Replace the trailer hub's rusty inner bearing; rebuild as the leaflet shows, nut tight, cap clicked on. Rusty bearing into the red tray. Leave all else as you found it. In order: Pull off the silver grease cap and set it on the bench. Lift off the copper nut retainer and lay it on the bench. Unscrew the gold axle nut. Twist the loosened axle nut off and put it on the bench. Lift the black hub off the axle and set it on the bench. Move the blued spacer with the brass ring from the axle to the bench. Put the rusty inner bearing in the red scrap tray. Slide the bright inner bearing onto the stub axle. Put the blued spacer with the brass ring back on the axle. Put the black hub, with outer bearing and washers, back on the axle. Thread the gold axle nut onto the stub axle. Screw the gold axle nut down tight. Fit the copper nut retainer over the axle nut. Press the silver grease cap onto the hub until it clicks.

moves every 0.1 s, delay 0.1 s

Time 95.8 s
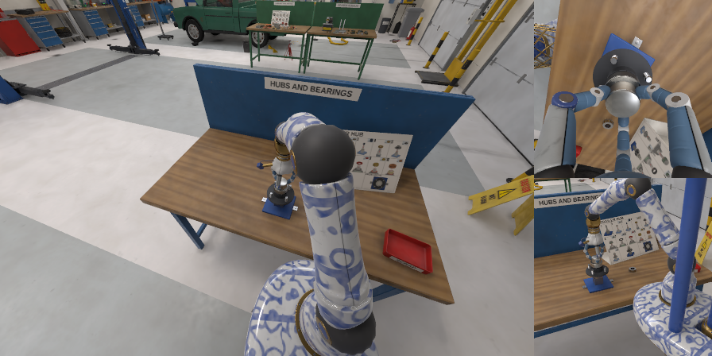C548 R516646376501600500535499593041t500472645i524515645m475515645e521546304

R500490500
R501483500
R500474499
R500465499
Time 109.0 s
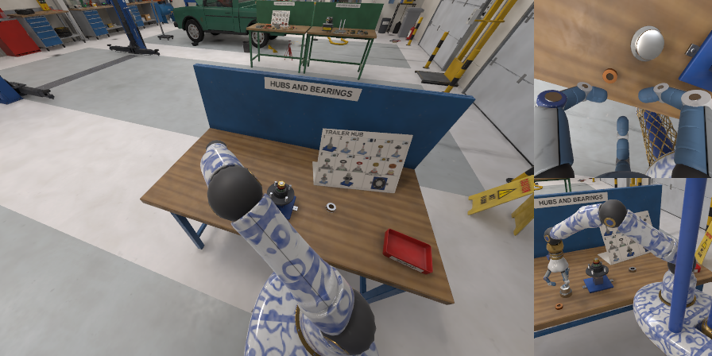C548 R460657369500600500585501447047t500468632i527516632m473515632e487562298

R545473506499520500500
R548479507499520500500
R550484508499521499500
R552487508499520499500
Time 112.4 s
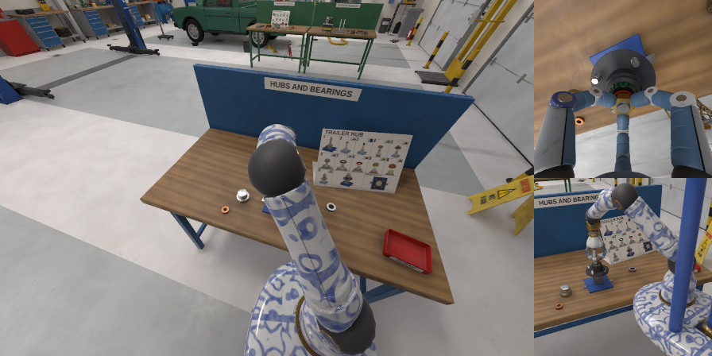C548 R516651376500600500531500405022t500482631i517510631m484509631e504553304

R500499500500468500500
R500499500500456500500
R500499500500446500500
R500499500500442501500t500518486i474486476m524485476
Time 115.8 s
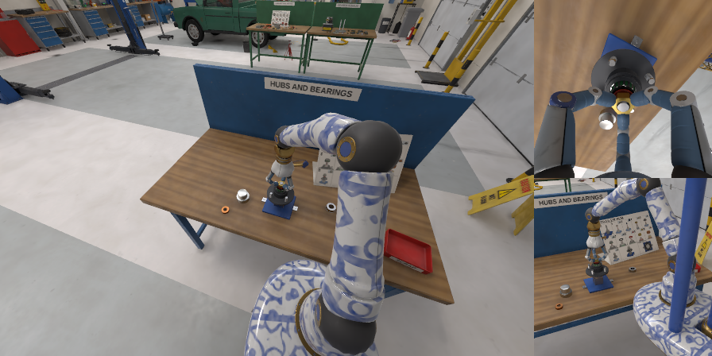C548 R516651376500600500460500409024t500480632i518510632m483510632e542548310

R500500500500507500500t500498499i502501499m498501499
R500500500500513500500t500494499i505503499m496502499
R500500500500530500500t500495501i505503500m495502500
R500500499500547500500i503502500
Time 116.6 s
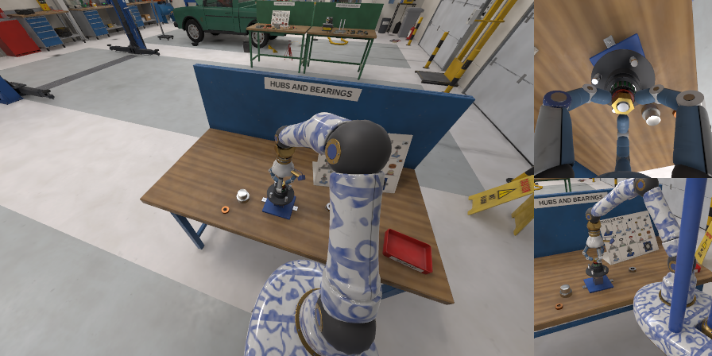C548 R516651376500600500402500482037t500474632i523513632m478513632e536547308

R500500500500558500500e484499497
R500500500500557500500
R499500500500557500500
R500500500500557500500
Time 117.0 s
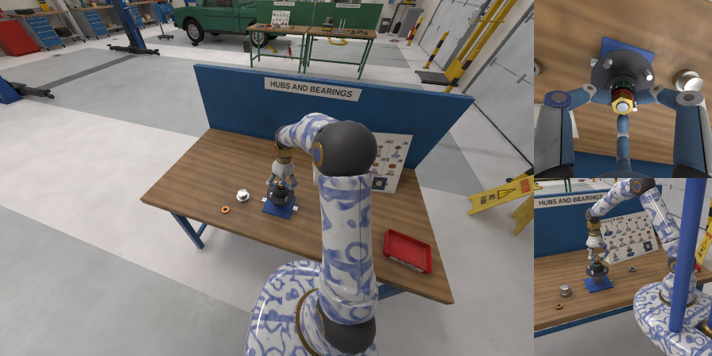C548 R516651376500600500422500563037t500474632i523513632m478513632e531546307

R500499500500557500500
R500499500500558500500
R500500500500558500500
R500500500500557500500
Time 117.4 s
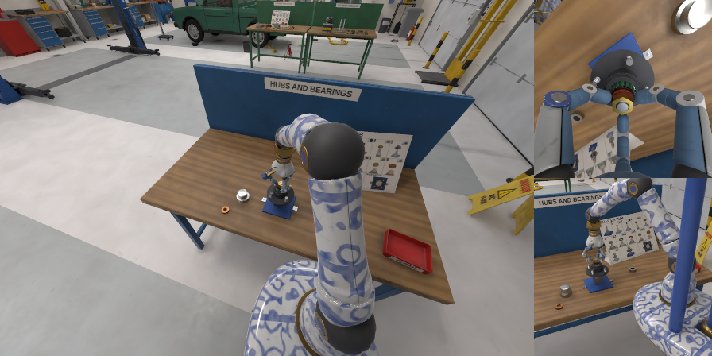C548 R516650376500600500496500600037t500474632i523513632m478513632e525546306

R500500499499557500500
R501500499499557500500
R501500500500557500500
R500500500500557499500
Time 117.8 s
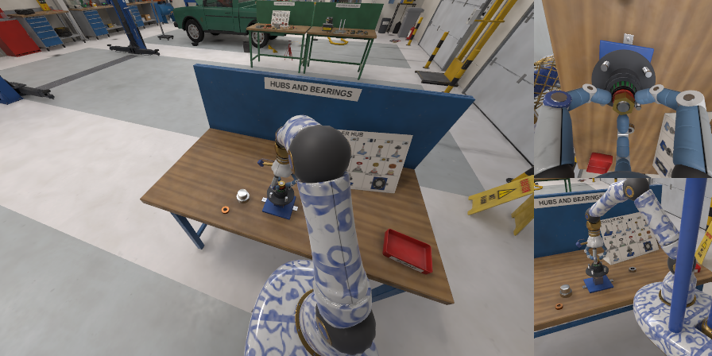C548 R516651376500600500573500568037t500474632i523513632m478513632e520547306

R500500500500557499500
R500500500500557500500e483505497
R500500500500558500500
R499500500500557500500
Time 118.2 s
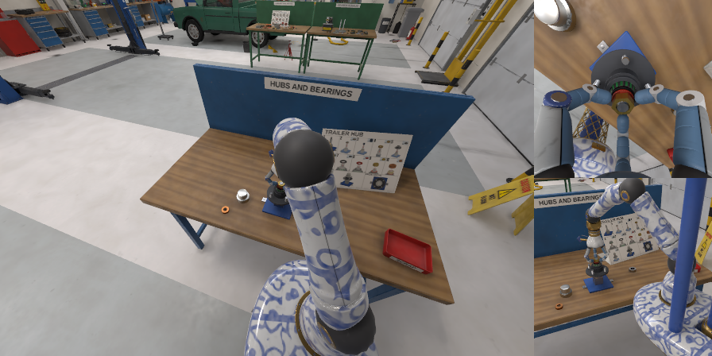C548 R516650376500600500599500490037t500474632i523513632m478513632e514548305

R500500500500557499500
R500500500500553499500
R500500500500534500500
hold
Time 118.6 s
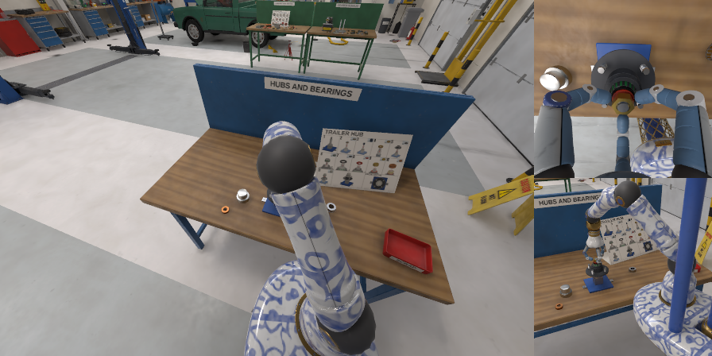C548 R516650376500600500563500422037t500474632i523513632m478513632e507551304

hold
hold
Rt500504500i498499500m502499500
R500499499500498500500t500506500i496498500m504498500
R500499499500495500500
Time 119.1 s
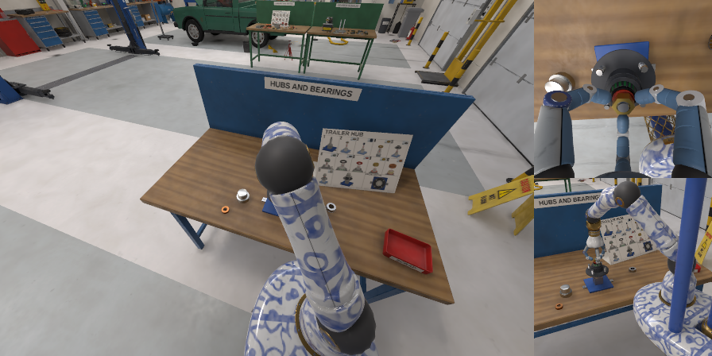C548 R516650376500600500560500420036t500474632i523513632m478513632e507551304

R500500500500489500500t500504500i496497500m504498500
R500500500500471500500t500503500i496497500m504498500
R500500500500453500500t500500499i497498498m502499499
R501499500500444500500t500509493i485491489m514492490
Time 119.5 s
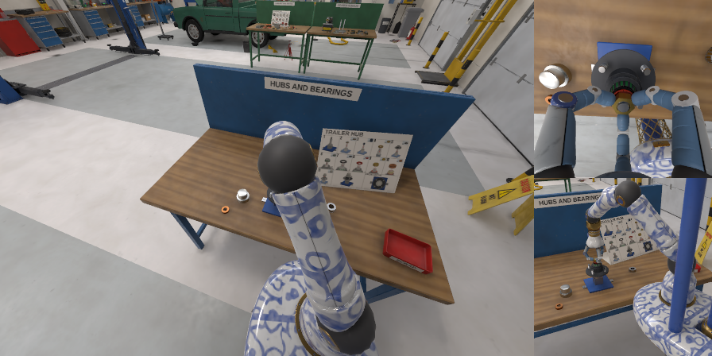C548 R516650376500600500576500435026t500480633i519511633m482511632e509550304

R500499500500442500500t500518486i475486477m524486478
R500499500501442500500t500522483i472484472m528484473
R500498500500442501500t500520485i473486474m526484474
R500498500500442501500t500518487i473488476m523483477
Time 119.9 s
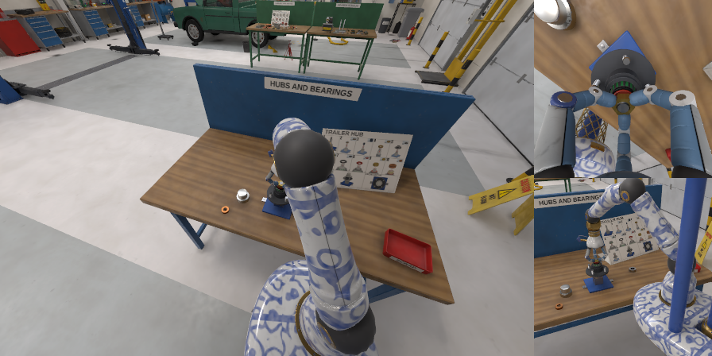C548 R516651376500600500600500503022t500481631i518508631m485511631e515548304

R500498500500443500500t500517488i475489478m521484479
R500498500500442500500t500515489i476490480m519484481
R500498501500442500500t500513491i478491483m518485484
R500498500500443501500t500512492i479492485m516486485
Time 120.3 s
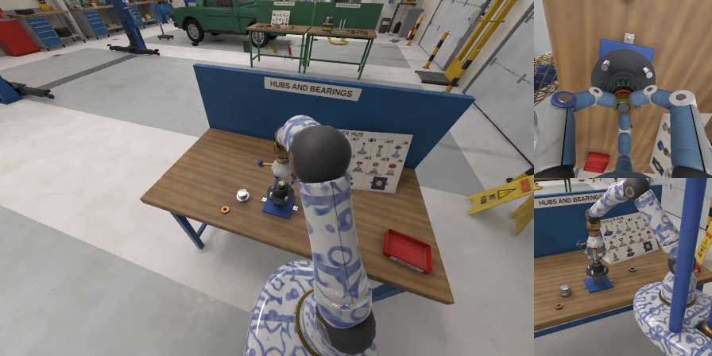C548 R516651376500600500554500584022t500482631i518508631m485511631e521547306

R499498500500443501500i480493485m515486486
R499498500500442500500t500511492i481493486
R499498500500441500500t500511493i481494487m514487487
R500498500500442500500
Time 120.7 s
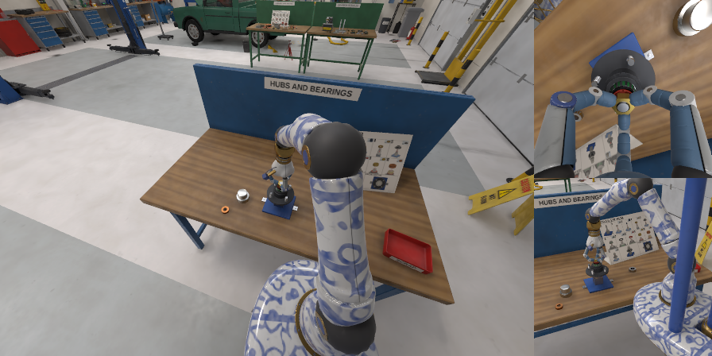C548 R516651376500600500472500596022t500481631i517508632m485511631e527546306

R500498500500443501500e509499501
R500498500500443501500
R500498500500442500500
R500498500500442500500
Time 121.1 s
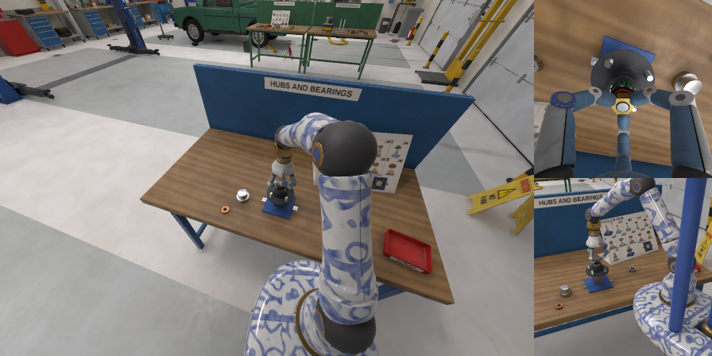C548 R516651376500600500414500551022t500481631i517508632m484510631e531546307

R500498500500442500500
R500498500500442500500
R500498500500442500500i482495487m514487487
R500498500500442501500
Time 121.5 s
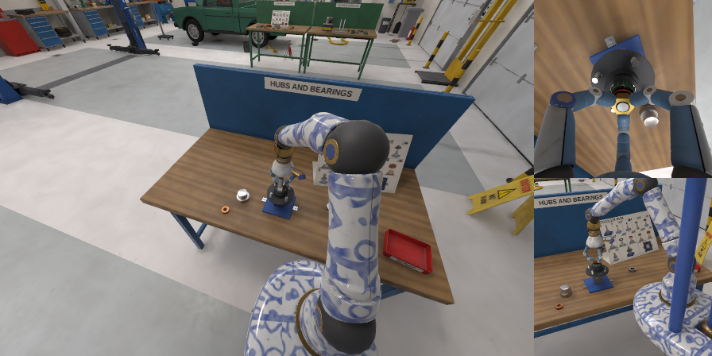C548 R516651376501600500409500458022t500481631i517508632m484510631e536547309

R500498500500446501500
R500498500500466500500
hold
R500498500500498500500
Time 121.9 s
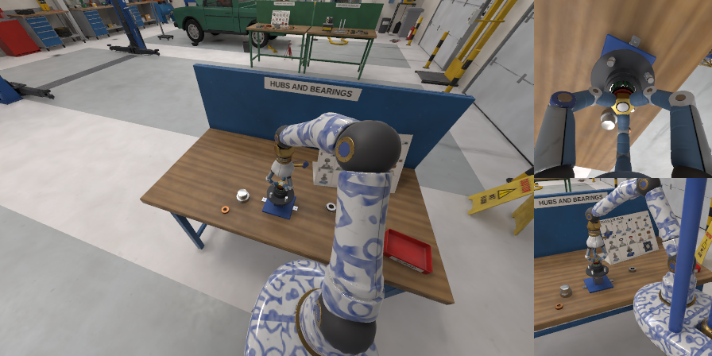C548 R516650376500600500459500409022t500481631i517509632m484510631e541548310

Rm513486487
hold
Rt500508495i486495491m511490491
R500498501500501500500t500503498i495498497m504496497
R500499501500502500500t500499500i501500500m500501500
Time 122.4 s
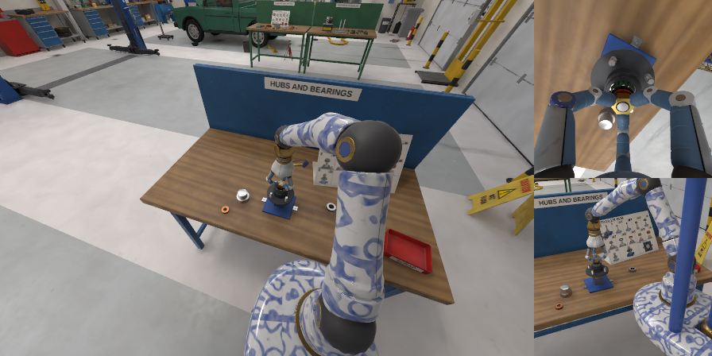C548 R516650376500600500461500408022t500481632i517509632m484510631e542548310

R500499500500506500500i501501500m499501500
R500499500500513500500t500498500i501501500m498501500
R500499500500531500500t500497500i501501500m498501500
R500500500500548500500t500495500i504502500m496502500
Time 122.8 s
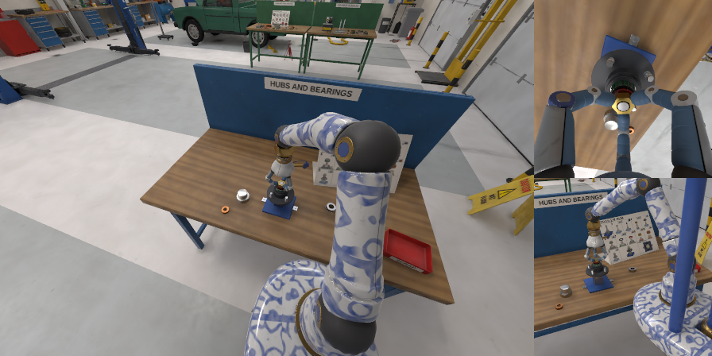C548 R516650376500600500447500415026t500479632i519510632m482511632e541547310

R500500500500556500500i504503500m496502500
R500500500500557500500t500497501i504504500
R500500499500558500500i502502500
R500500499499558500500i500501500
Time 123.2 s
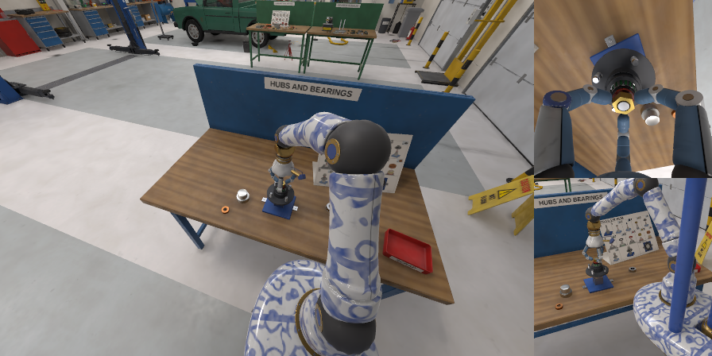C548 R516650376500600500402500481036t500474632i523513632m478513632e536547308

R500499500499558500500
R500500500500557500500m499500501
R500500500500557500500
R500500500500557500500
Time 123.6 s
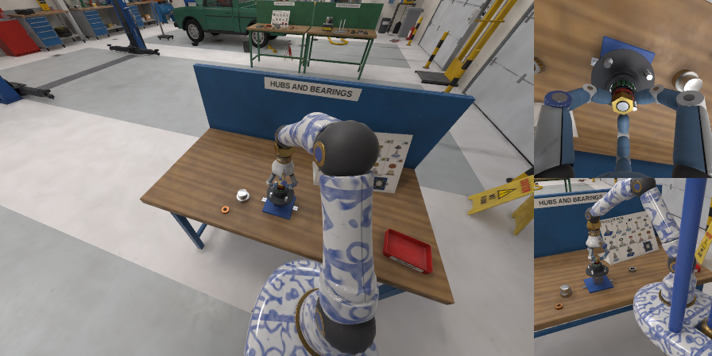C548 R516650376500600500421500562037t500474633i523513632m478513632e531546307

R500500500500558500500
R500500500500557500500
R500499500500557500500e484501497
R500500500500557500500
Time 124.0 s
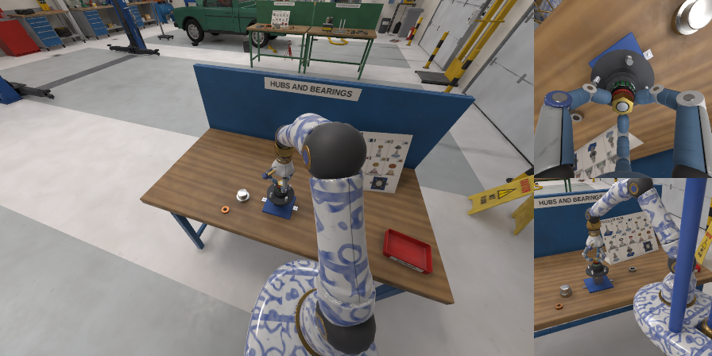C548 R516650376500600500495500600037t500474633i523513632m477513633e526546306

R500500499500558500500
R500500499500558500500
R500499500500558500500
R500500500500557500500
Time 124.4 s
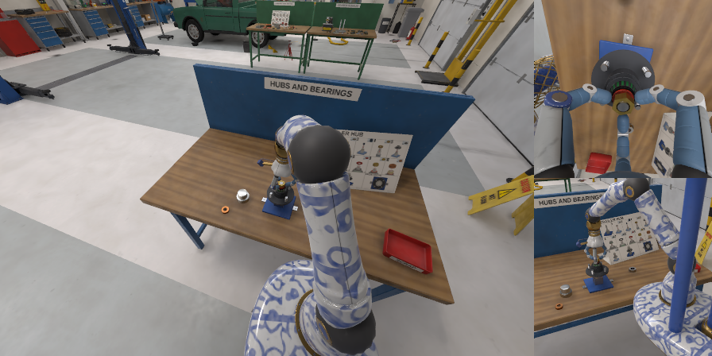C548 R516650376500600500565500576037t500474633i523513632m477513633e520547305

R500500500500558500500
R501500500500557500500
R500500500500557500500
R500500500499557500500
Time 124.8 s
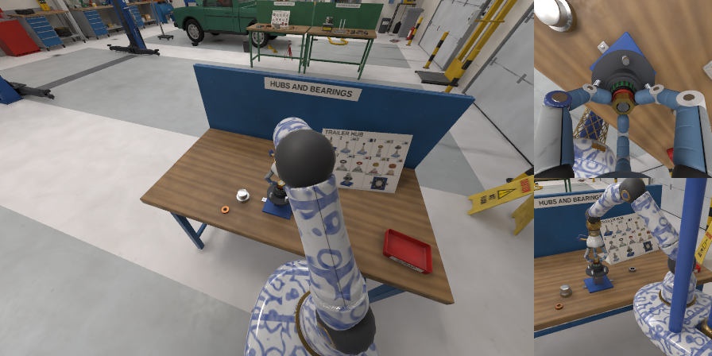C548 R516650376500600500600500490037t500474633i523513632m477513633e514548304

R500500500499557500500
R501500500500554499500
R500499500500534499500
R500500500500512500500
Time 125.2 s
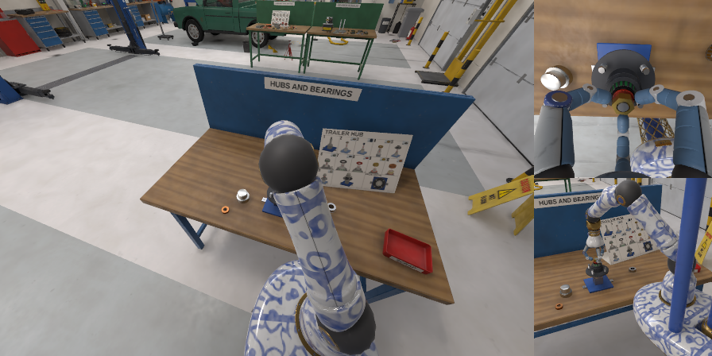C548 R516650376500600500568500427037t500474633i523513632m477513633e508550304

R500500500
hold
hold
hold
Rt500505500i496498500m505497500
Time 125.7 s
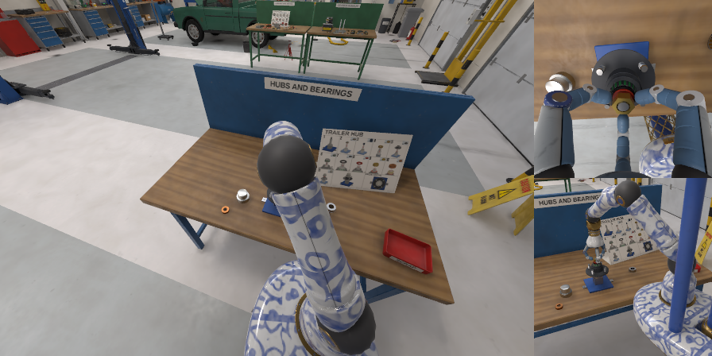C548 R516650376500600500560500420037t500474633i523513632m477513633e508551304

R500500500500498500500
R500500500500495500500i496498500
R500500500500489500500t500503500i496497500m504497500
R500499500500471500500t500503500i496497500
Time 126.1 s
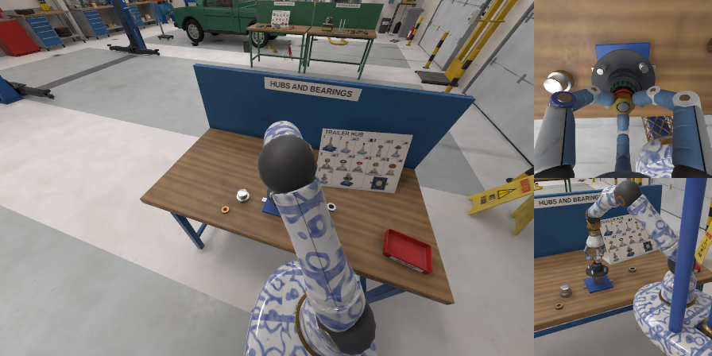C548 R516650376500600500564500423027t500479633i519511632m482511633e508551304

R501499500500453500500t500503500i499499501m501500500e509496501
R500500500500445500500t500507494i488493491m513493490
R500500500500442500500t500516487i478487480m524487478
R500499500500442500500t500518485i475484475m527485474
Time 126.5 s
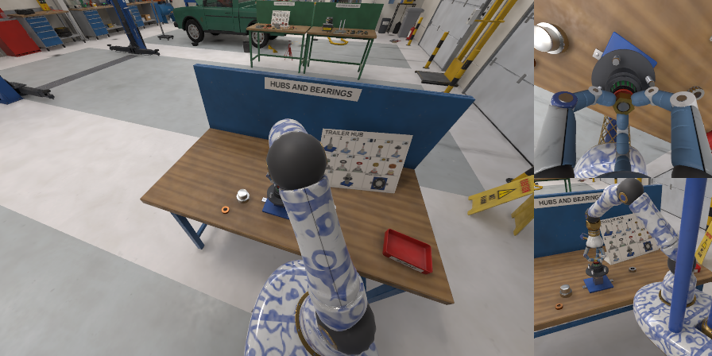C548 R516650376500600500598499481023t500481632i517511632m483509632e511549304

R500498500500442501500t500516488i476487479m524486478
R500498501500442501500t500515490i477490481m521485481
R500498501500442500500t500513491i478491483m519486483
R500498501501442500500t500512492i479492485m518486485
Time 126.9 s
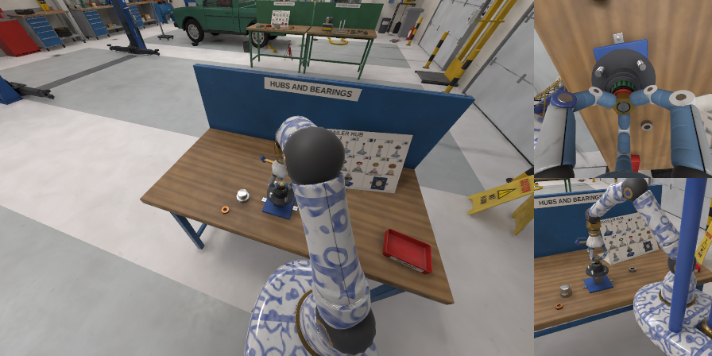C548 R516651376500600500579500562022t500482631i518508632m485511632e518548305

R500498501500442501500t500511493i480493486m516487486
R499498501500442501500t500510493i481494487m515488487
R499498500500442500500t500510494i482494488m515488488
R499498500500442500500t500510494i483495489m514489488
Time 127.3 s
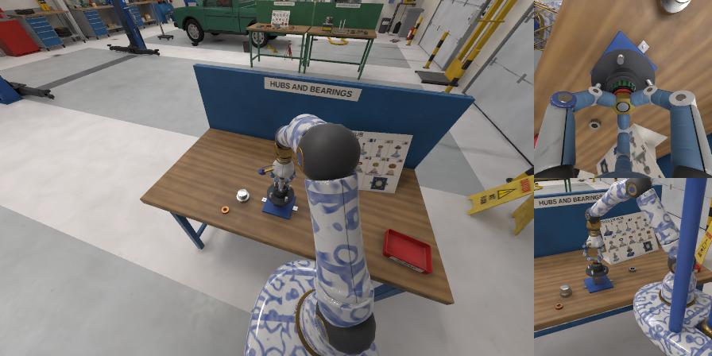C548 R516651376500600500505500600022t500481631i517508632m484510632e524547306

R500498500500442500500
R500498500500442500500t500509494
R500498500500442500500m514489489
R500498500500443500500
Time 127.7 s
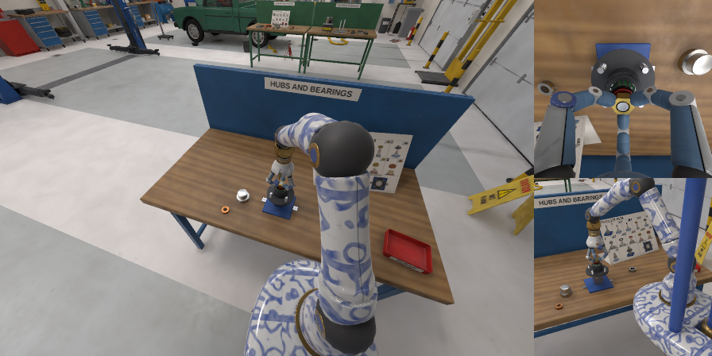C548 R516650376501600500427500568022t500481632i517509632m484509632e529546307

R500498500500442500500i484495490
R500498500500442500500m514489489
R500498500499443500500e509501502
R500498500499443500500
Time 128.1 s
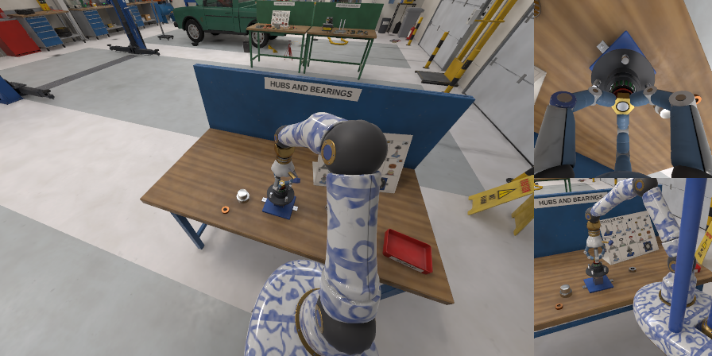C548 R516650376500600500401500489022t500481632i517509632m484509632e535546308

R500498500500442500500
R501498500500442501500
R501498500500446500500
R500498500500466500500
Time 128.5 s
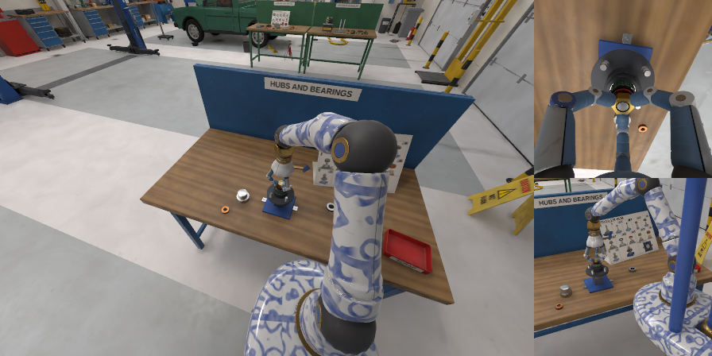C548 R516650376500600500443500418022t500481632i517509632m484509633e539547309

R500498500500488500500
Rt500507496i487497492m511490491
Rt500506496i488498493m509491492
Rt500505497i491498495m508493494
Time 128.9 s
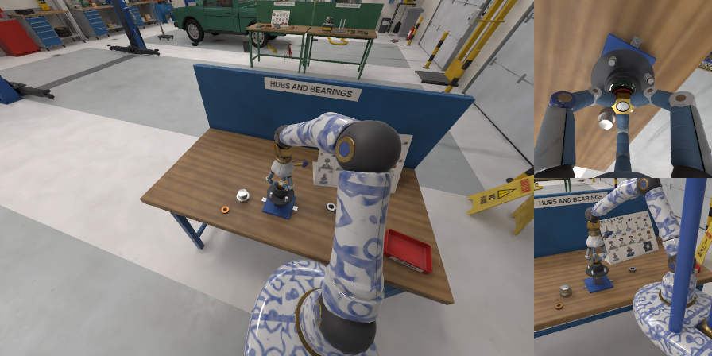C548 R516650376500600500460500408022t500480632i517510632m484509633e541548310

Rt500502499i497499498m503498498
R500499500500502500500t500499500i501499500m500501500
R500499500500506500500i502500500m499501500
R500499500500512500500t500498500i502500500m499501500
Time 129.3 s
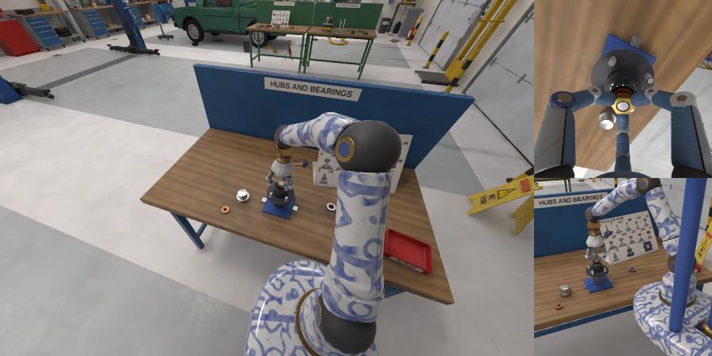C548 R516650376500600500458500409025t500479632i517510632m483510633e541548310

R500499500500530500500t500497500i502501500m498501500
R500500500500548500500t500495500i504502500m495503500
R500500500500556500500m494503499
R500500500500558500500i503502500m496502499
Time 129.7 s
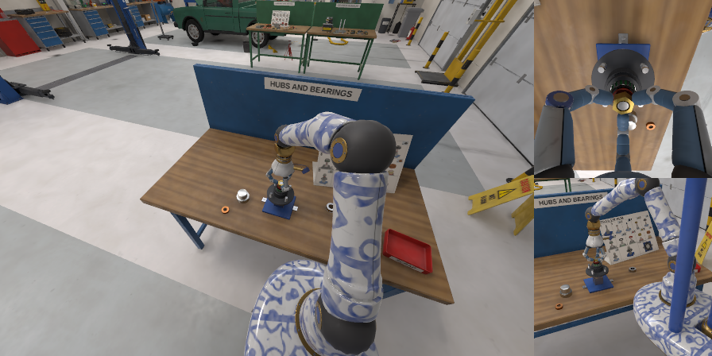C548 R516650376500600500418500442032t500476632i521512632m480512633e539547309

R500500499500558500500
R500500499500558500500
R500500500500557500500
R500500500500558500500m501500500
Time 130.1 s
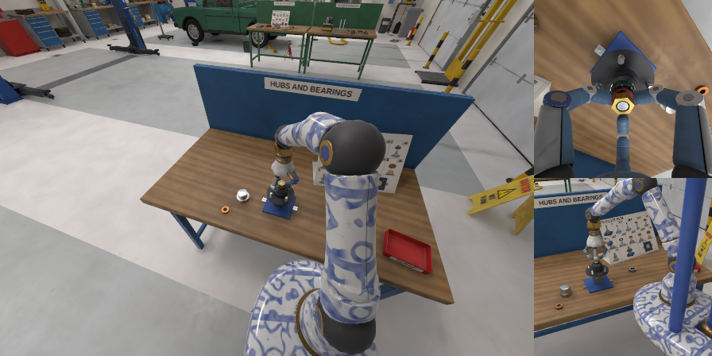C548 R516650376500600500403500524037t500474632i523513632m477513632e534546308

R500500500500557500500
R500499500500557500500
R501499500500557500500
R500500500499557500500
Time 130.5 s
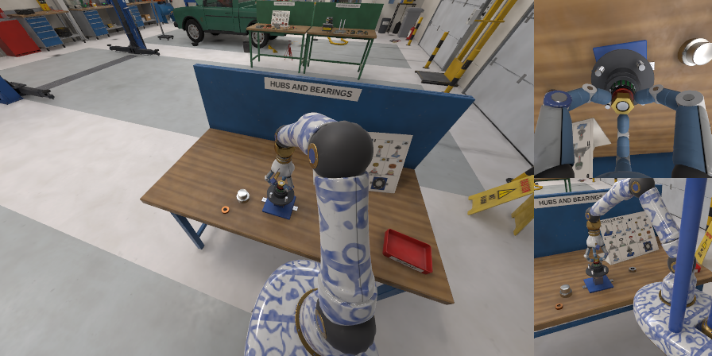C548 R516650376500600500445500583036t500474632i523513632m478513632e529546307

R500500500499558500500e484502498
R500500500500558500500
R500500500501557500500
R500500500500558500500
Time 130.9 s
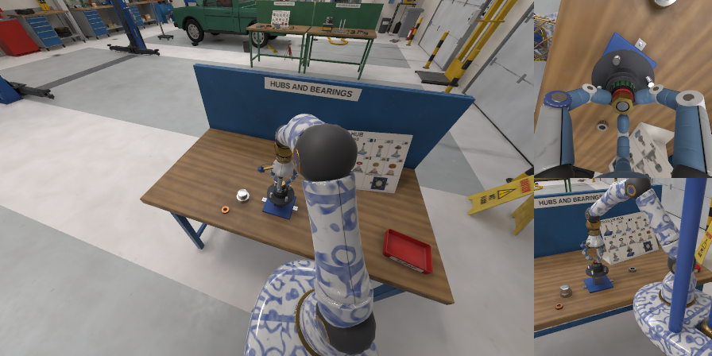C548 R516650376500600500537500593036t500474632i523513632m478513632e523547306

R500500500500558500500
R500500500500557500500
R500500499500557500500
R500500500500558500500
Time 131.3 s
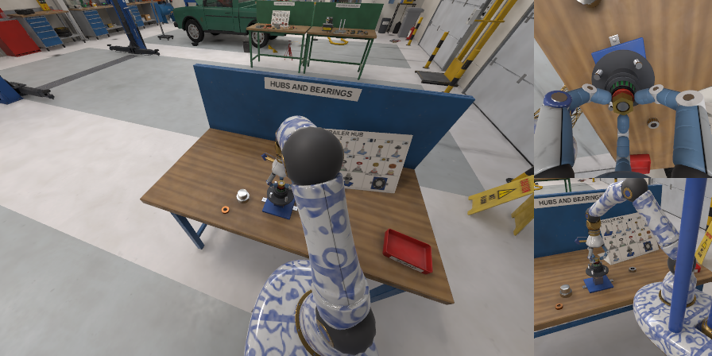C548 R516650376500600500594500533036t500474632i523513632m478513632e517548305

R500500500500558499500
R501500500499558499500
R500500499500557500500
R500500500500553500500
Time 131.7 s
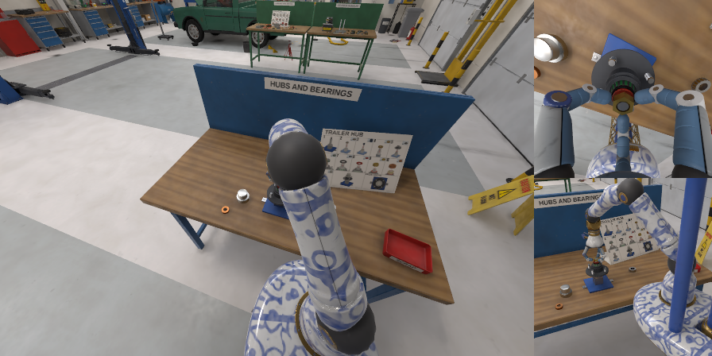C548 R516650376500600500586500450036t500474632i523513632m478513632e511549304

R500499500500534500500
hold
hold
hold
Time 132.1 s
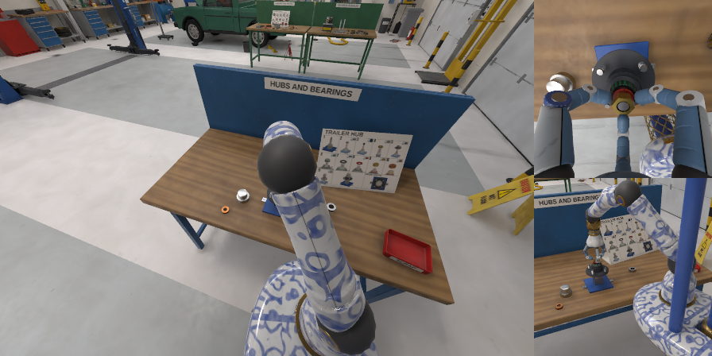C548 R516650376500600500559500420036t500474632i523513632m478513632e508551304

Rt500505500i496498500m504497500
R500500500500498500500
R500500500500495500500i496498500
R500500500500489500500t500503500i496498500m504498500
R500500500500471500500i496498500m503498500
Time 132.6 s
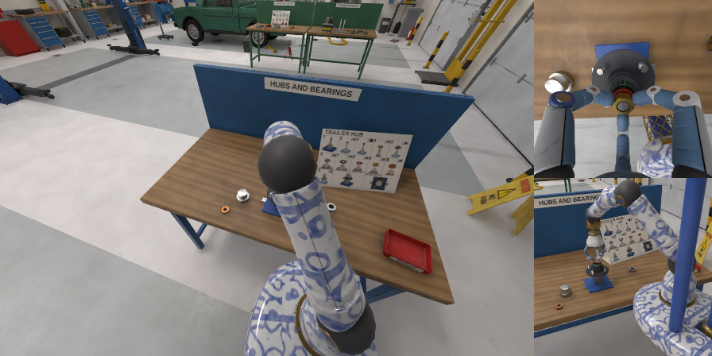C548 R516650376500600500562500422028t500478632i519511632m481511632e508551304

R501499500500453500500t500503500i500499500m500500501
R500499500500444500500t500503498i494496496m506497496
R500500500500442500500t500513491i482489485m519490485e512496501
R500500500500442500500t500520484i473484473m528485473
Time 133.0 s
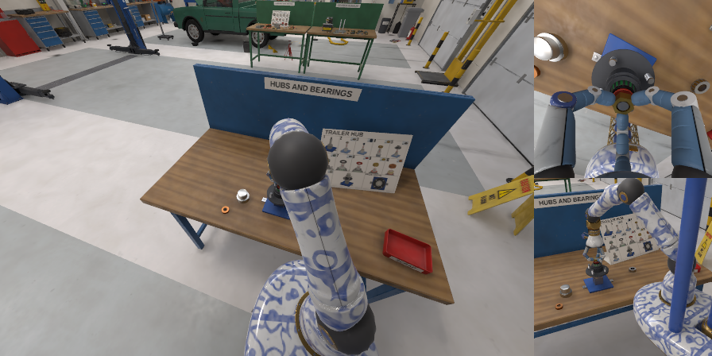C548 R516650376500600500596500471025t500480633i518511633m482510633e513549304

R500499500500442501500i473484474
R500498500500442501500t500518487i473488477m524484477
R500498501500443500500t500516488i474489479m522484479
R500498500500443500500t500515489i476490481m520485481
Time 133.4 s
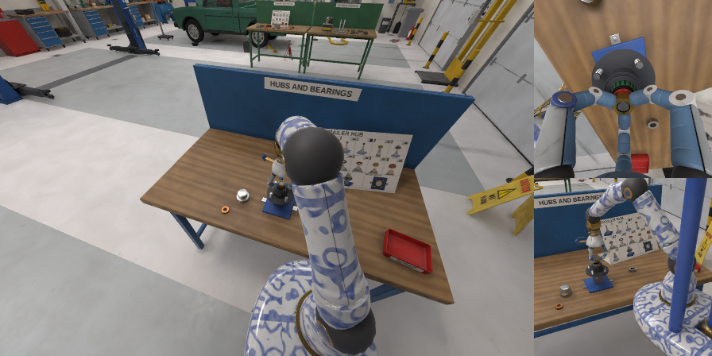C548 R516650376500600500590500544022t500481631i518508631m485511631e518547305

R500498500500442501500t500513491i477492484m518485484
R500498500500442501500t500512492i479493485m517486485
R500498500500442500500t500511492i480494486m516487486
R500498500500442500500t500510493i481495487m515487487
